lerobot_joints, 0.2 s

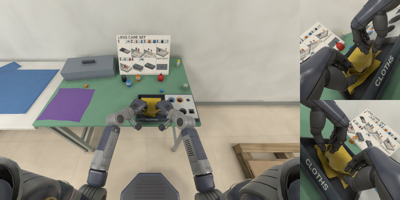R joints -25 1 15 95 29 -39 -34, 517 -54 876, 38 21 -90, 78 45 43, 6, tips 15 37 124, 21 58 126, 4 57 125, -12 55 121, -28 58 109. L joints -13 4 3 93 -144 42 139, 518 35 879, 35 -25 -90, -73 53 -43, 6, tips 15 -36 124, 21 -57 125, 4 -58 125, -12 -57 122, -28 -60 110. Torso joints 644. Base. Head 0 52. Camera 108 0 1498, 62 0 -78, 0 -100 0
{"right_j1.pos": -24.7, "right_j2.pos": 0.9, "right_j3.pos": 15.1, "right_j4.pos": 95.2, "right_j5.pos": 29.1, "right_j6.pos": -38.8, "right_j7.pos": -33.7, "right_grip.pos": 6, "right_thumb_x.pos": 15.4, "right_thumb_y.pos": 37.0, "right_thumb_z.pos": 124.0, "right_index_x.pos": 21.4, "right_index_y.pos": 58.3, "right_index_z.pos": 125.5, "right_middle_x.pos": 4.3, "right_middle_y.pos": 56.9, "right_middle_z.pos": 124.8, "right_ring_x.pos": -12.3, "right_ring_y.pos": 54.9, "right_ring_z.pos": 121.1, "right_little_x.pos": -27.8, "right_little_y.pos": 57.7, "right_little_z.pos": 109.4, "left_j1.pos": -12.8, "left_j2.pos": 3.6, "left_j3.pos": 3.2, "left_j4.pos": 92.9, "left_j5.pos": -144.5, "left_j6.pos": 42.4, "left_j7.pos": 139.1, "left_grip.pos": 6, "left_thumb_x.pos": 15.0, "left_thumb_y.pos": -36.5, "left_thumb_z.pos": 124.3, "left_index_x.pos": 20.9, "left_index_y.pos": -57.5, "left_index_z.pos": 125.4, "left_middle_x.pos": 4.0, "left_middle_y.pos": -57.5, "left_middle_z.pos": 125.2, "left_ring_x.pos": -12.4, "left_ring_y.pos": -57.0, "left_ring_z.pos": 121.6, "left_little_x.pos": -27.8, "left_little_y.pos": -59.6, "left_little_z.pos": 109.5, "t1.pos": 643.5, "forward.pos": 0.0, "left.pos": 0.0, "turn_left.pos": 0.0, "pan.pos": 0.0, "tilt.pos": 51.6}

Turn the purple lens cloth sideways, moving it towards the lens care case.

{"right_j1.pos": -24.6, "right_j2.pos": 0.4, "right_j3.pos": 15.1, "right_j4.pos": 95.5, "right_j5.pos": 30.3, "right_j6.pos": -38.6, "right_j7.pos": -35.0, "right_grip.pos": 13, "right_thumb_x.pos": 15.4, "right_thumb_y.pos": 32.0, "right_thumb_z.pos": 125.0, "right_index_x.pos": 21.4, "right_index_y.pos": 61.3, "right_index_z.pos": 125.5, "right_middle_x.pos": 4.3, "right_middle_y.pos": 60.9, "right_middle_z.pos": 125.8, "right_ring_x.pos": -12.4, "right_ring_y.pos": 61.9, "right_ring_z.pos": 121.1, "right_little_x.pos": -27.8, "right_little_y.pos": 63.7, "right_little_z.pos": 109.4, "left_j1.pos": -12.9, "left_j2.pos": 3.4, "left_j3.pos": 3.1, "left_j4.pos": 93.2, "left_j5.pos": -144.5, "left_j6.pos": 42.4, "left_j7.pos": 139.1, "left_grip.pos": 13, "left_thumb_x.pos": 15.0, "left_thumb_y.pos": -32.5, "left_thumb_z.pos": 124.3, "left_index_x.pos": 20.9, "left_index_y.pos": -60.1, "left_index_z.pos": 124.7, "left_middle_x.pos": 4.0, "left_middle_y.pos": -60.6, "left_middle_z.pos": 125.2, "left_ring_x.pos": -12.4, "left_ring_y.pos": -61.0, "left_ring_z.pos": 121.6, "left_little_x.pos": -27.8, "left_little_y.pos": -63.6, "left_little_z.pos": 109.5, "t1.pos": 643.5, "forward.pos": 0.0, "left.pos": 0.0, "turn_left.pos": 0.0, "pan.pos": 0.1, "tilt.pos": 51.5}
